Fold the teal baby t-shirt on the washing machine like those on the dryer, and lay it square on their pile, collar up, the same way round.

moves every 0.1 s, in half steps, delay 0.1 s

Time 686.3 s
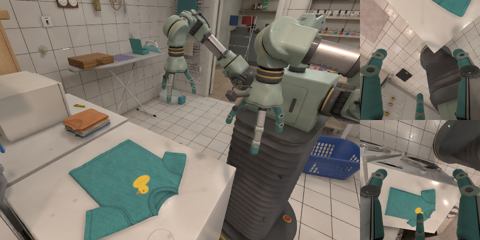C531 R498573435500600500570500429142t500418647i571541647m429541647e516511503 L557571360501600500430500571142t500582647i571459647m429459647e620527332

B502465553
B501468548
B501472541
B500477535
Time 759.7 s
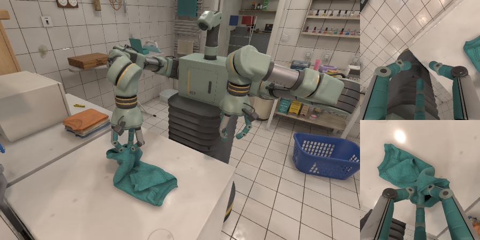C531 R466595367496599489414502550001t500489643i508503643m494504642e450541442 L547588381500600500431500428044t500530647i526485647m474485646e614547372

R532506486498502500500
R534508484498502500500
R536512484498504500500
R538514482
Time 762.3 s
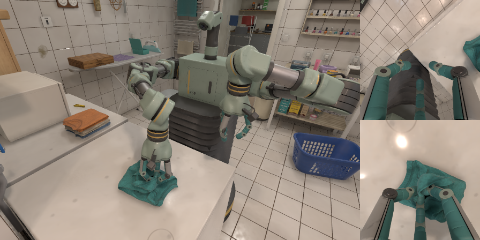C531 R486615356494599486417503556001t500489643i508503643m495504642e466554431 L547588382500600500431500428044t500530647i526485647m474485646e614547372

hold
hold
R500500504498500496500
R502502502496500490500t500516491i478489484m520487484
R502504502496500486500t500513493i483491488m516490488
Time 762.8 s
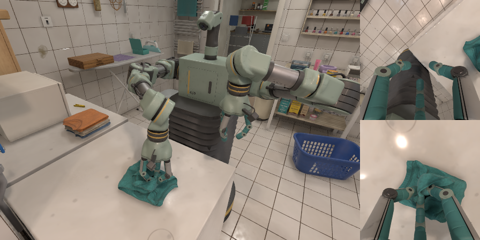C531 R486615356497599485417506556001t500489643i508503643m494504642e465555431 L547588382500600500431500428044t500530647i526485647m474485646e614547372

R502504502494500484500t500511494i485493490m514491490
R502506502494498484500t500507497i490495494m509494495
R504506502494498484500t500498501i501502500m497501501
R504506500496500484500t500492503i509507503m489505504
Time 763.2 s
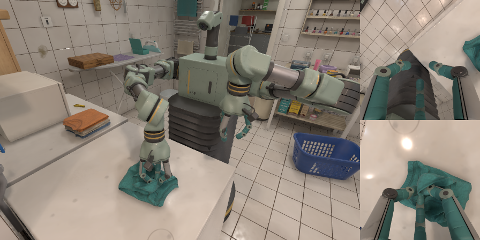C531 R487616355504598482418513555003t500488644i508503643m494504643e461557433 L547588382500600500431500428044t500530647i526485647m474485646e614547372

R504506500496500484500t500491503i510507504m487506504
R504506500496500484500t500490502i512508503m487507503
R502506500494500486500t500494500i507504501m493504501e484528504
R506504498t500498500i503502500
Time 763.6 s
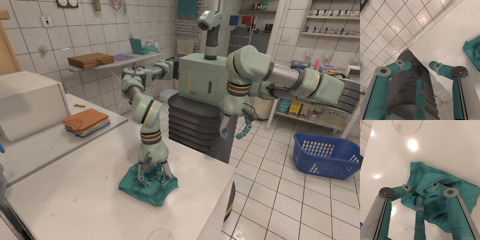C531 R488618354513597480419522555030t500477646i520511646m480511647e458560434 L547588381500600500431500428044t500530647i526485647m474485646e614547372

R510502498498500494500
R512500496
R514498494
R514498494
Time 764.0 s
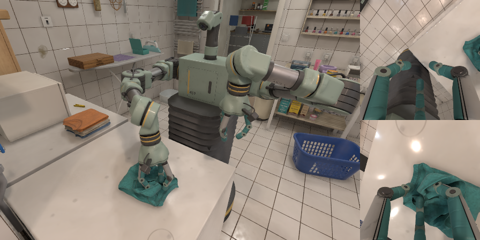C531 R490618353515597480420524555030t500478647i520511646m480511646e459562433 L547588382500600500431500428044t500530647i526485647m474485646e614547372

R514498494
R514498494
R514498494
R514498494
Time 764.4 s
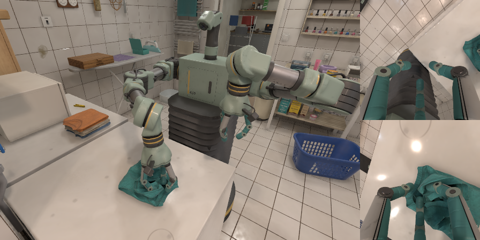C531 R492618352515597480420524555030t500478647i520512646m480511646e462562432 L547588382500600500431500428044t500530647i526485647m474485646e614547372

R514498494
R514498494
R514498494
R512494496
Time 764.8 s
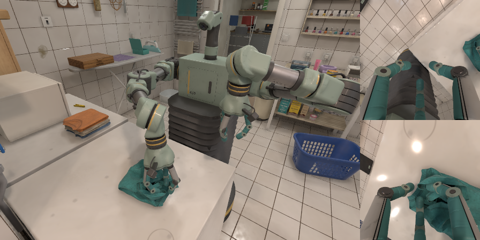C531 R494619350515597480420524555030t500478647i520512646m480511646e465562430 L547588382500600500431500428044t500530647i526485647m474485646e614547372

R510488498498500498500t500499500
R508482500
R508476500498498496500i501501500m499501500
R508470500498498496500t500499500
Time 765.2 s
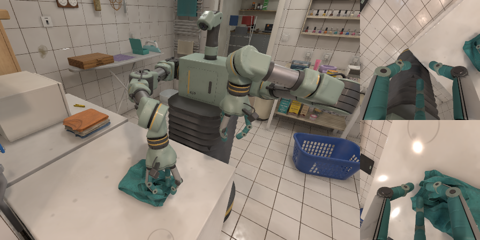C531 R495617349516597479420525554030t500477647i520512646m480511647e467561430 L547588382500600500431500428044t500530647i526485647m474485646e614547372

R508464500498498494500t500499500
R506458500496498494500t500499500
R502452502496498494500t500498500i501501500m499501500
R498446504496498494500
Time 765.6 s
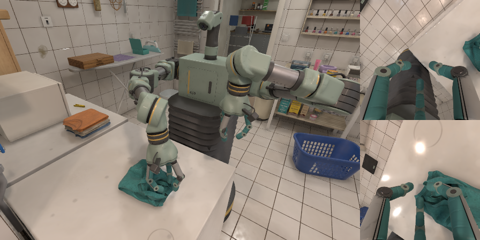C531 R497610349519596478420528553033t500475647i521513646m479512647e467559430 L547588381500600500431500428044t500530647i526485647m474485646e614547372

R494444508498498494500t500498500i502501500m498501500
R488442514498498492500
R482440518496498492500t500499500
R474438524496498492500t500499500i501500500
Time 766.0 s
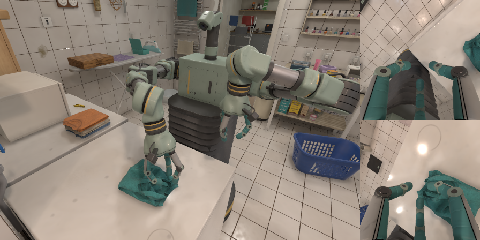C531 R495603349522595477421531552037t500474647i523513646m477513647e465554432 L547588381500600500431500428044t500530647i526485647m474485646e614547372

R466440530496498492500t500498500i502501500m499501500
R456444538496498492500
R448448542496498492500t500498500i502501500m498501500
R440456550498498492500
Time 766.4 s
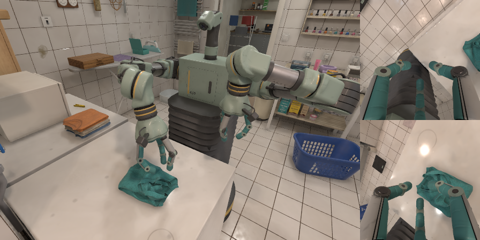C531 R488593355527593475422536550041t500471647i525514647m476514647e456550436 L547588382500600500431500428044t500530647i526485647m474485646e614547372

R432462554498496492500t500499500i501501500m498501500
R426470558498496492500t500499500
R420478560496496492500t500498500i501501500m498501500e420512552
R418486564496498492500t500499500
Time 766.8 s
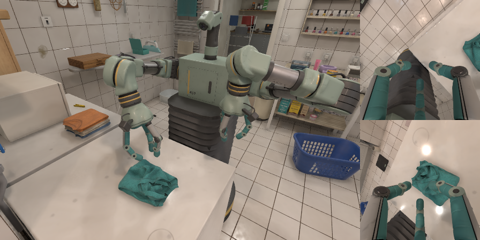C531 R479589362531592474422540548043t500470647i525515647m474515647e443549444 L547588382500600500431500428044t500530647i526485647m474485646e614547372

R416496566498498492500t500498500i502501500
R416504564498498492500t500499500
R416512562498498492500m499501500
R420518560498498492500t500499500
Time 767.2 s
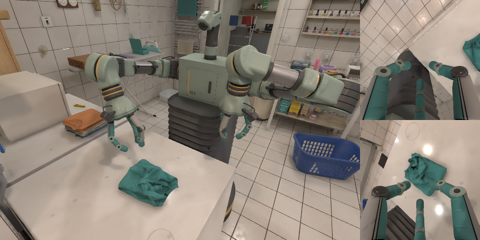C531 R466590371535590473423544547046t500469647i527516647m473516647e431553454 L547588382500600500431500428044t500530647i526485647m474485646e614547372

R424522556498498492500i501500500m499501500
R432526550498498494500t500499500
R438528546498498494500t500499500m499500500
R446528538498498496500m499500500
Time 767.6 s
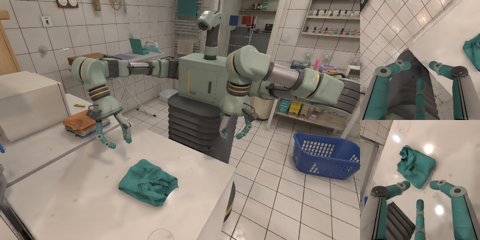C531 R453594379539588472425548546048t500468647i528516647m472516647e422557463 L547588382500600500431500428044t500530647i526485647m474485646e614547372

R454528534498498496500
R464526528498498496500
R470522522
hold
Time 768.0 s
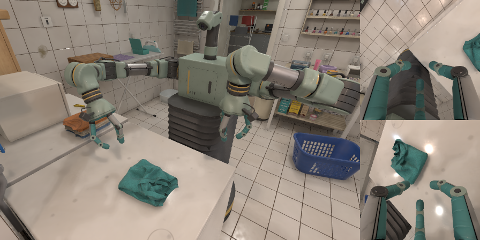C531 R447598383541587472425549544049t500467647i528516647m472516647e418560468 L547588382500600500431500428044t500530647i526485647m474485646e614547372

R490508508
hold
hold
R500498504
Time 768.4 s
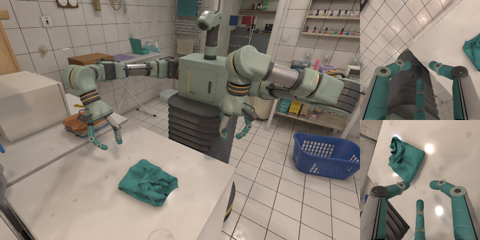C531 R447599383541587472425550544049t500467647i528516647m472516647e417561469 L547588382500600500431500428044t500530647i526485647m474485646e614547372

hold
Rt500496500i504502500m497502500 L498498502t500503500i503498500m497498500
R502502500t500495500i505503500m496502500 L490498498500502500500
R504508498500500498500m496502500 L480498492
R506516494 L468498484500504502500
R508522492498500496500 L458498478500506502500
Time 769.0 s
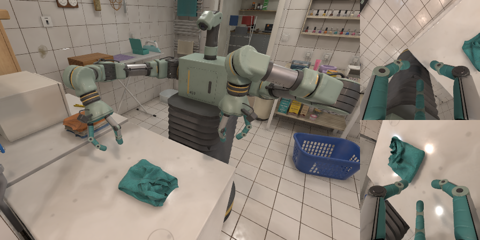C531 R447600383541587472426550544058t500463647i532518647m468518647e418562469 L545588381500600500430500428050t500533647i529483647m471484646e612547372

R510528490 L448498474500508504500
R510530490498498496500 L440498470500508504500
R512532490498498496500 L434500468500508504500
R512534488498498496500 L430502466500508504500
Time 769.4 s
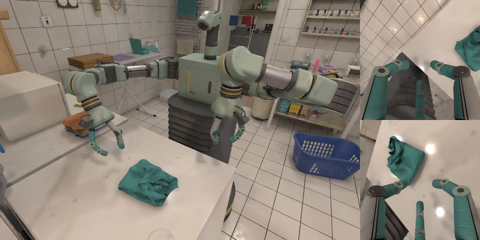C531 R448605381543586472426552544059t500462647i533519647m467519647e418566467 L536588376498600501427499432051t500533647i529483647m471483646e605546370

R514536488498498494500 L426504464500510504500
R516534486 L422504464502510504500
R516534486496498494500 L420506464502512504500
R518532488496498494500 L418508464502512504500
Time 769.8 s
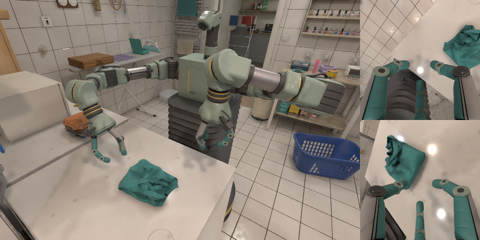C531 R451611378546584471427554542059t500462647i533519647m467519647e419570466 L524589370496600502424499436051t500533647i529483647m471483646e595546368

R518530488496498494500 L420510466500512504500
R518528488498498494500 L420510468500512506500
R518526488498500494500 L420512470500512506500
R518524488498500494500 L422514472500512506500
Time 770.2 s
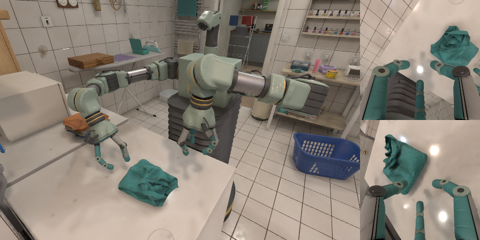C531 R453615376549582471429557541059t500462647i533519647m467519647e421574464 L513591365495600503420498440051t500533647i529483647m471483646e584547367

R520522490496498494500 L424516474502512506500
R520518490 L428518478502512506500
R518514492496498494500 L432518480500512506500
R518510492 L436520484500512504500
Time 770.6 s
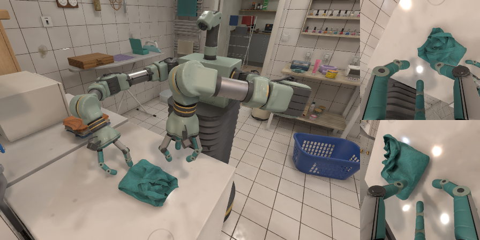C531 R456619374551580470430559540059t500462647i533519647m467519647e422577463 L501593360492600505416496445051t500533647i529483647m471483646e573548368

R516508494498500494500 L440520486500512504500
R516508494498498494500 L444520490502510504500
R514506494 L450518492500510504500
R512504494498498496500 L454518494500508504500
